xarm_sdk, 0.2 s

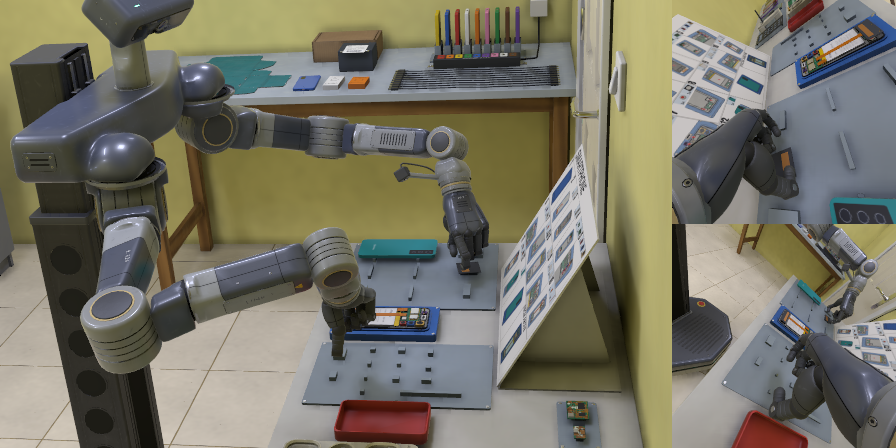R 416 -255 89, 0 0 -100, -2 100 0, 28, tips 16 17 107, 16 77 108, 6 44 74, -10 40 66, -21 39 59. L 574 164 25, 0 -1 -100, -34 94 -1, 32, tips 15 -15 109, 16 -80 110, 6 -44 74, -10 -40 66, -21 -39 60. Base. Camera 700 -1602 895, -19 90 -40, 98 17 -8
right.set_servo_cartesian([415.7, -255.1, 88.9, 179.9, -0.1, -178.7])
right.set_gripper_position(248)
right.move_thumb(16.3, 17.3, 106.7)
right.move_index(16.4, 76.6, 107.8)
right.move_middle(5.7, 44.0, 74.4)
right.move_ring(-9.8, 40.4, 65.7)
right.move_little(-21.4, 39.3, 59.2)
left.set_servo_cartesian([573.9, 164.1, 24.9, -179.3, -0.5, -160.3])
left.set_gripper_position(284)
left.move_thumb(15.4, -14.6, 108.5)
left.move_index(15.7, -79.7, 109.6)
left.move_middle(6.1, -43.5, 74.3)
left.move_ring(-9.6, -40.1, 66.4)
left.move_little(-21.2, -39.1, 59.7)
base.move(0.0, 0.0, 0.0)

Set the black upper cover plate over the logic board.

right.set_servo_cartesian([415.6, -255.4, 88.7, 179.9, -0.1, -178.7])
right.set_gripper_position(250)
right.move_thumb(16.4, 17.4, 106.7)
right.move_index(16.4, 76.4, 107.8)
right.move_middle(5.7, 44.0, 74.5)
right.move_little(-20.6, 39.6, 58.7)
left.set_servo_cartesian([590.0, 181.2, 20.2, -179.3, -0.1, -168.3])
left.set_gripper_position(285)
left.move_thumb(16.1, -14.2, 108.5)
left.move_index(15.6, -80.2, 109.5)
left.move_middle(6.6, -43.7, 73.6)
left.move_ring(-9.6, -40.1, 66.5)
left.move_little(-20.5, -38.8, 59.3)
